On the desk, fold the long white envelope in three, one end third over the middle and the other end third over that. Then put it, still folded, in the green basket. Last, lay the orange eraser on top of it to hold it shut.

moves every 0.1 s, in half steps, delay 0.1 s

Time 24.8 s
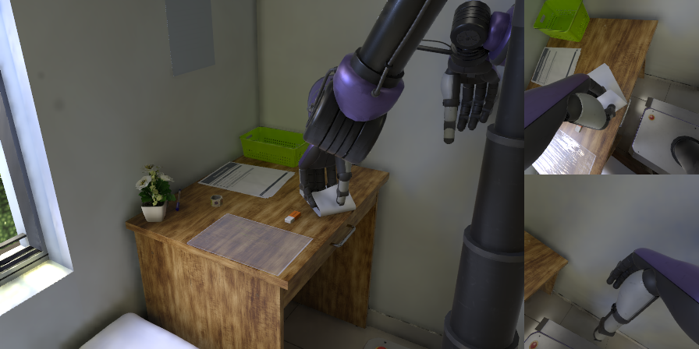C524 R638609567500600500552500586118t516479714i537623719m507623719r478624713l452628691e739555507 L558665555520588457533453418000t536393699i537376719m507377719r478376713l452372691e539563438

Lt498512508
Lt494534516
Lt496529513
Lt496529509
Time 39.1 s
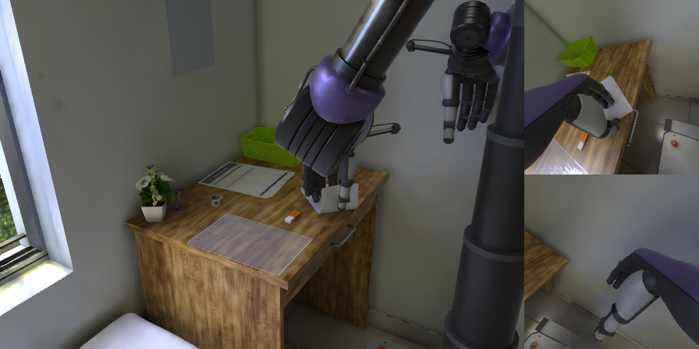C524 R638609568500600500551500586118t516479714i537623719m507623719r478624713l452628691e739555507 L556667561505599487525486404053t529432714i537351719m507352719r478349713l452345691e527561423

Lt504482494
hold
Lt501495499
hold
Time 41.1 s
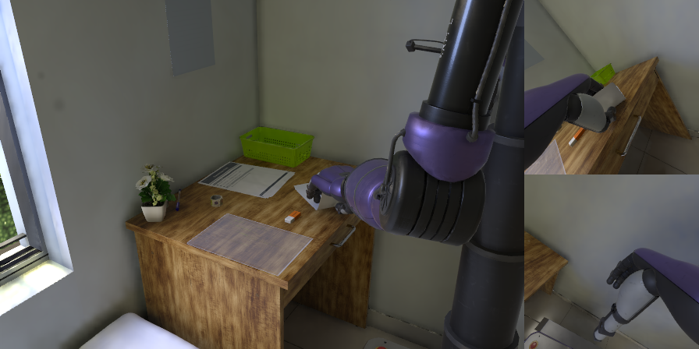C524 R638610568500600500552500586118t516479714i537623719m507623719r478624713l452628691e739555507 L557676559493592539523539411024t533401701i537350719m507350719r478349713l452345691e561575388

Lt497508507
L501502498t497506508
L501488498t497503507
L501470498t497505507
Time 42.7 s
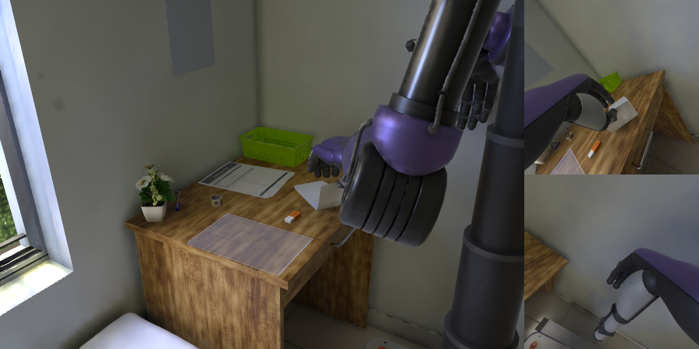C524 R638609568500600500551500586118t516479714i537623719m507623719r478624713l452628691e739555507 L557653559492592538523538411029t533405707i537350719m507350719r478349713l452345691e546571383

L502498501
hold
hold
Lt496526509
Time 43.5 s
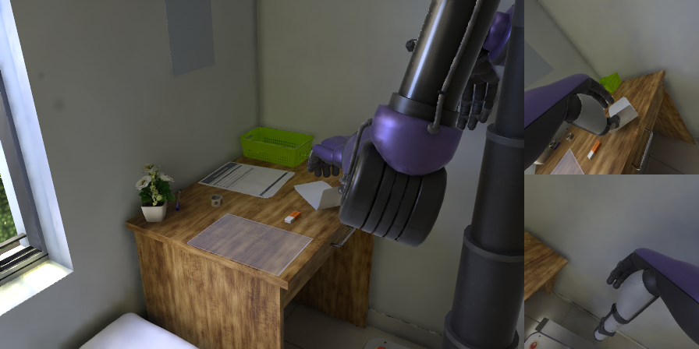C524 R638610568500600500552500586118t516479714i537623719m507623719r478624713l452628691e739555507 L557653559492592538523539411052t531428714i537350719m507350719r478349713l452345691e546571383

Lt496524503
Lt496524502
Lt497523500
Lt498518500
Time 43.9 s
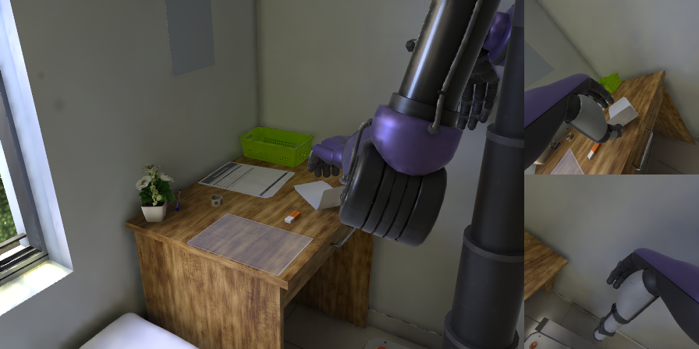C524 R638610568500600500552500586118t516479714i537623719m507623719r478624713l452628691e739555507 L557653559492592538523539411081t527457718i537350719m507350719r478349713l452345691e546571383

hold
hold
hold
hold
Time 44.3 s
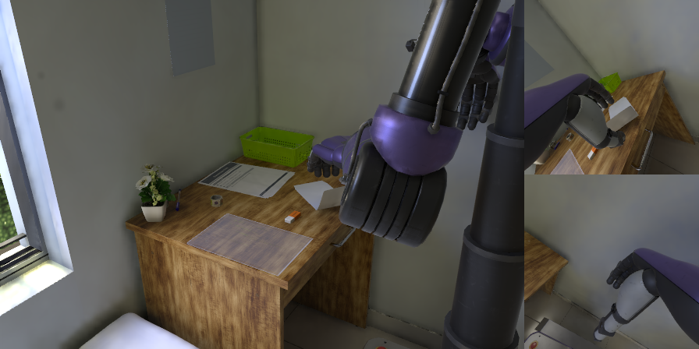C524 R638610568500600500551500586118t516479714i537623719m507623719r478624713l452628691e739555507 L557653559492592538523539411098t524474718i537350719m507350719r478349713l452345691e546571383

hold
hold
L503500497
hold
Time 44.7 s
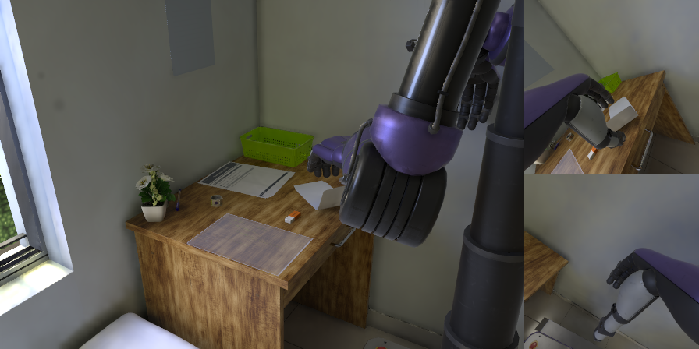C524 R638610568500600500551500586118t516479714i537623719m507623719r478624713l452628691e739555507 L557653559492592538523539411098t524475718i537350719m507350719r478349713l452345691e546571383

hold
hold
Lt496522500
Lt496515502
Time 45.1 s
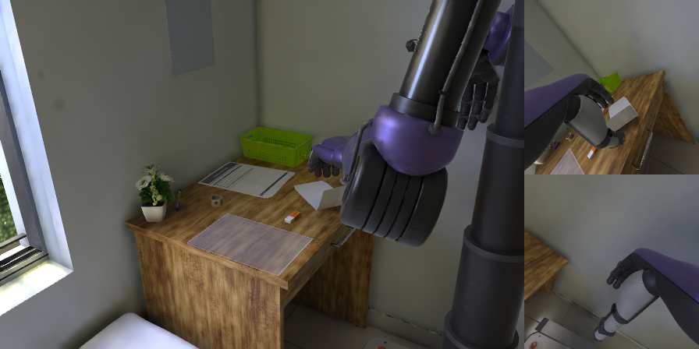C524 R638610568500600500552500586118t516479714i537623719m507623719r478624713l452628691e739555507 L557653559492592538523539411098t524475718i537350719m507350719r478349713l452345691e547571383

Lt496513501
Lt497511500
Lt497515499
Lt498515499
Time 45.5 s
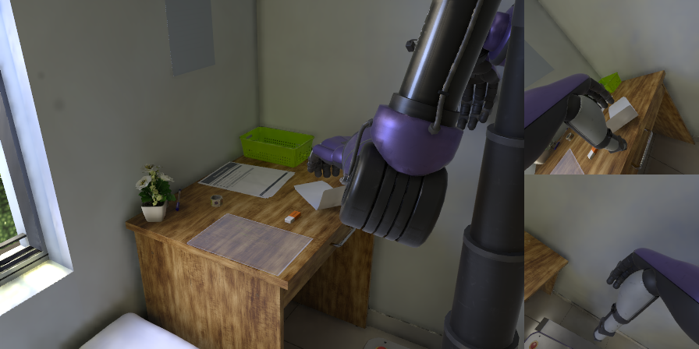C524 R638610568500600500551500586118t516479714i537623719m507623719r478624713l452628691e739555507 L557653559492592538523539411117t520493719i537350719m507350719r478349713l452345691e547571383

Lt498515497
Lt498516496
hold
Lt499507498
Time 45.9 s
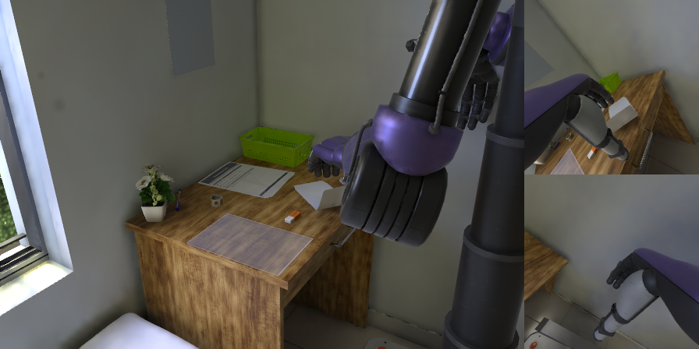C524 R638610568500600500551500586118t516479714i537623719m507623719r478624713l452628691e739555507 L557653559493592538523539411138t517514716i537350719m507350719r478349713l452345691e547571383

hold
hold
L498500509493498498500
L494504521484496494500
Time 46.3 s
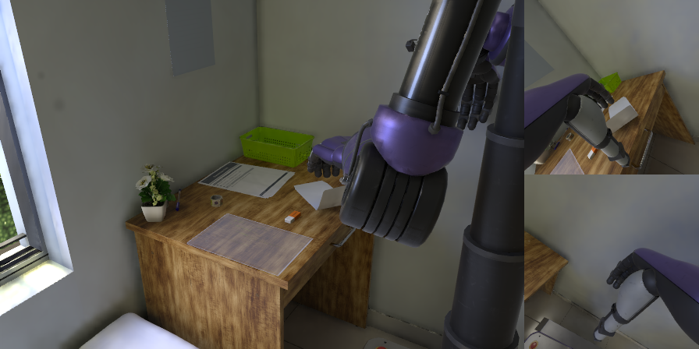C524 R638610568500600500551500586118t516479714i537623719m507623719r478624713l452628691e739555507 L557653559492592538523539411145t516521714i537350719m507350719r478349713l452345691e547571383

L491504534475496493500
L489508541470496490500
L490506545468496489500
L489506541466496489500
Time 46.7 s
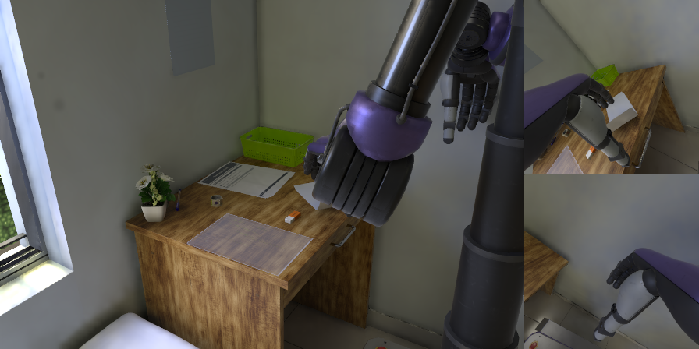C524 R638609568500600500551500586118t516479714i537623719m507623719r478624713l452628691e739555507 L555656564497597522528522407145t516521714i537350719m507350719r478349713l452345691e538569399

L487504541468494491500e460464628
L488508543470494490500
L489514541472496491500
L491520534475496493500
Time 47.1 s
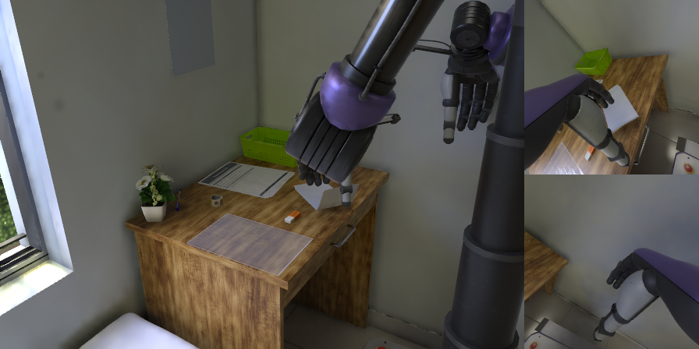C524 R638609568500600500551500586118t516479714i537623719m507623719r478624713l452628691e739555507 L553659572505600496533495406145t516521714i537350719m507350719r478349713l452345691e531563425

L494522523484496496500
L496524514494498500500
L499524504500498500500
L500520500502498501500
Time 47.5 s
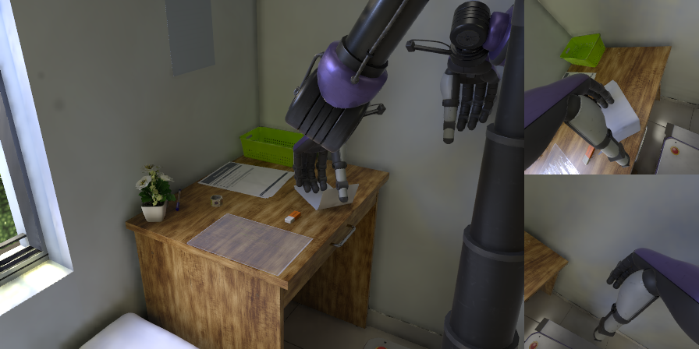C524 R638610568500600500551500586118t516479714i537623719m507623719r478624713l452628691e739555507 L552664577510597479534477409145t516521714i537350719m507350719r478349713l452345691e533558442

L500510500
hold
hold
hold
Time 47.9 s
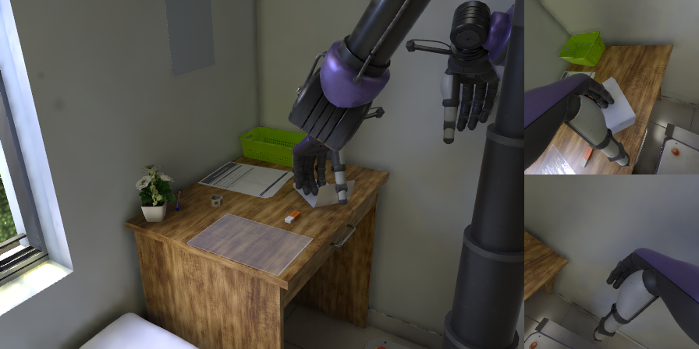C524 R638610568500600500552500586118t516479714i537623719m507623719r478624713l452628691e739555507 L551666578510597480535478409144t516521714i537352719m507351719r478349713l452345691e534558443

hold
Lt502490502
Lt504484503
Lt506461507
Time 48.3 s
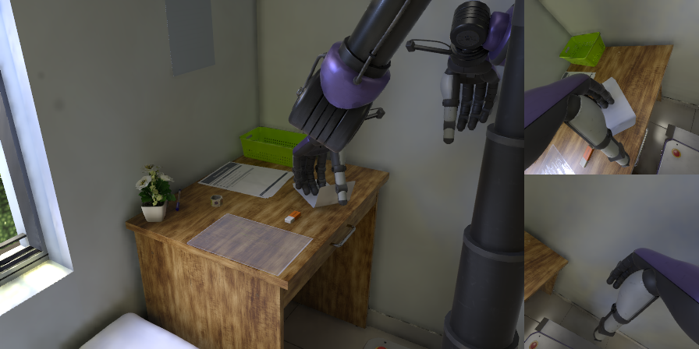C524 R638610568500600500552500586118t516479714i537623719m507623719r478624713l452628691e739555507 L551666578510598481535479409141t516519715i537352719m507351719r478349713l452345691e534559442

Lt503468505
Lt503466503
Lt504466499
Lt505466498
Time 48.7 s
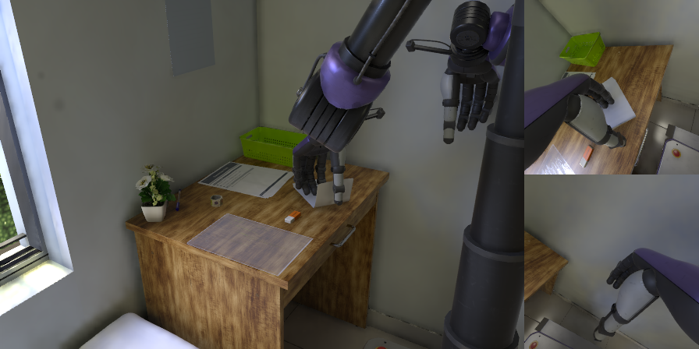C524 R638609568500600500552500586118t516479714i537623719m507623719r478624713l452628691e739555507 L551666578510598481535479409102t521479721i537352719m507351719r478349713l452345691e534559442

Lt505468496
Lt505469494
Lt506469492
Lt506470491
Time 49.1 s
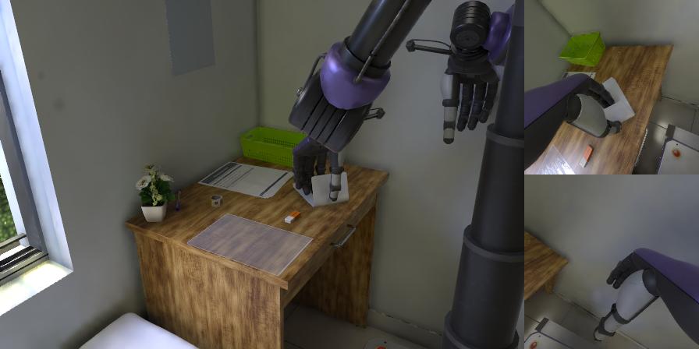C524 R638609568500600500552500586118t516479714i537623719m507623719r478624713l452628691e739555507 L551666578510598481535479409060t528438718i537352719m507351719r478349713l452345691e534559442

Lt504478492
hold
hold
L502508493502500501500
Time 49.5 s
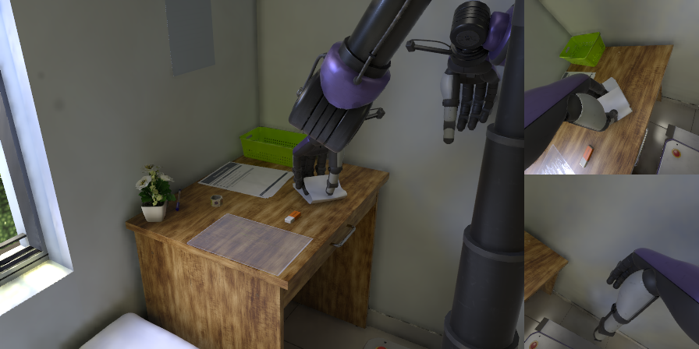C524 R638609568500600500551500586118t516479714i537623719m507623719r478624713l452628691e739555507 L551666578510598481535479409029t533407708i537351719m507351719r478349713l452345691e534559442

L503510489512500505500
L506516484519500509500
L507518481524500510500
L509522481528500511500
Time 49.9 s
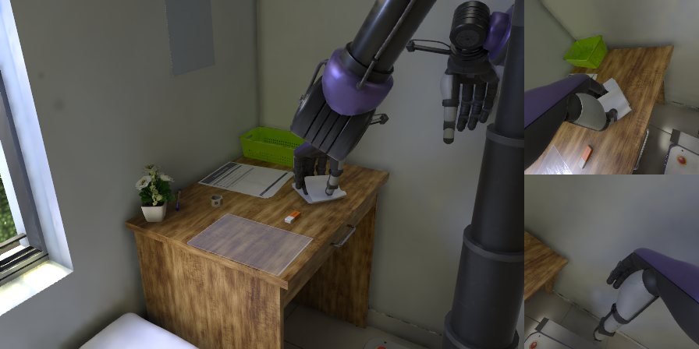C524 R638610568500600500551500586118t516479714i537623719m507623719r478624713l452628691e739555507 L551668577506599489535488407029t534406707i537350719m507350719r478349713l452345691e535561436

L507524481530500510500e520524440
L509524481530500510500e527524442
L510524483531500512500
L510524483529500512500
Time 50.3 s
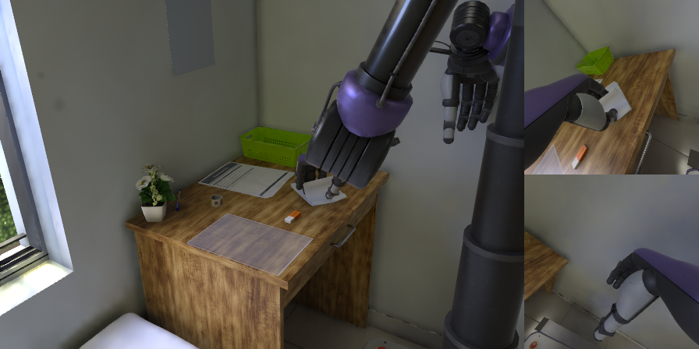C524 R638610568500600500552500586118t516479714i537623719m507623719r478624713l452628691e739555507 L551671576499599511536511407029t534405707i537350719m507350719r478349713l452345691e540568420

L508524485528500511500
L509524487526500511500
L507524488522500510500
L507522488515500508500
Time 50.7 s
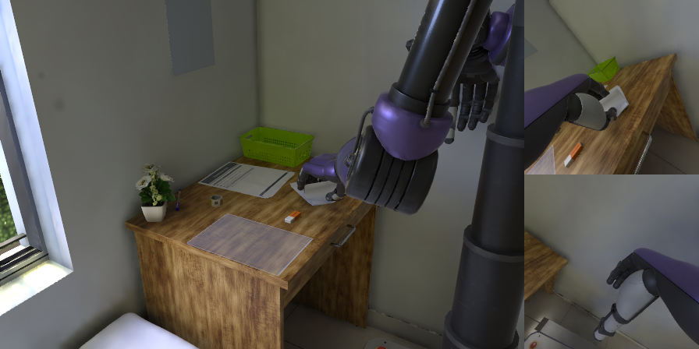C524 R638609568500600500552500586118t516479714i537623719m507623719r478624713l452628691e739555507 L552674575491594532533533412025t534401705i537350719m507350719r478349713l452345691e555574407

Lt500505503
L505514494
hold
hold
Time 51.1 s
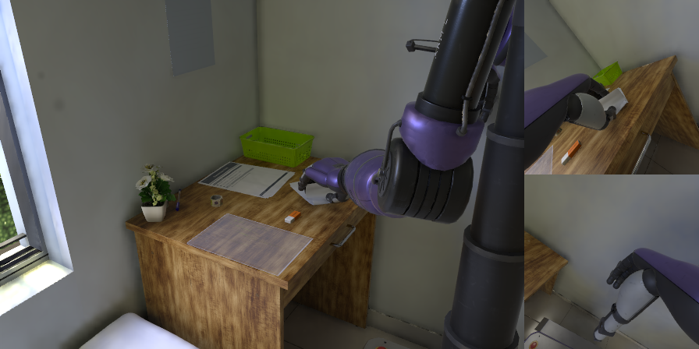C524 R638609568500600500552500586118t516479714i537623719m507623719r478624713l452628691e739555507 L552676575489591539532541415021t534397703i537350719m507350719r478349713l452345691e564576404

L505508494
L505494494
L505478494e463494509
L505458496498500501500e452490506
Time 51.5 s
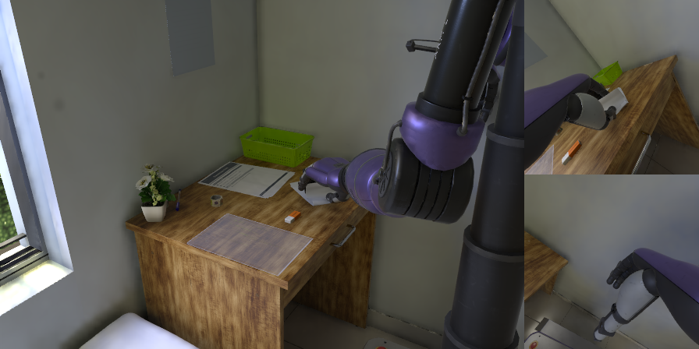C524 R638610568500600500551500586118t516479714i537623719m507623719r478624713l452628691e739555507 L552675575488591539533540415023t535399704i537350719m507350719r478349713l452345691e564576403

L505446496
L505438496
L504440499
L504450499
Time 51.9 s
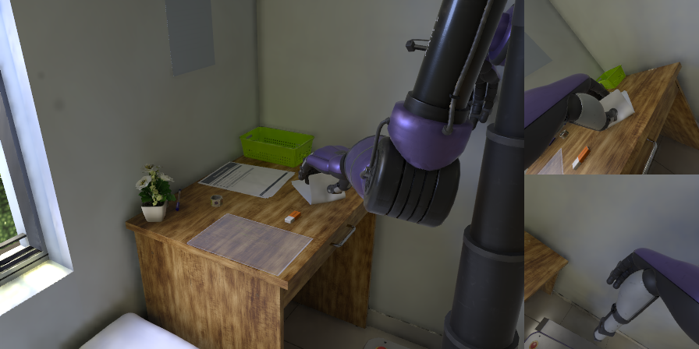C524 R638610568500600500552500586118t516479714i537623719m507623719r478624713l452628691e739555507 L552664575488592538533540415028t534405707i537350719m507350719r478349713l452345691e557575400

L503464497
L503478497e468492511
hold
hold
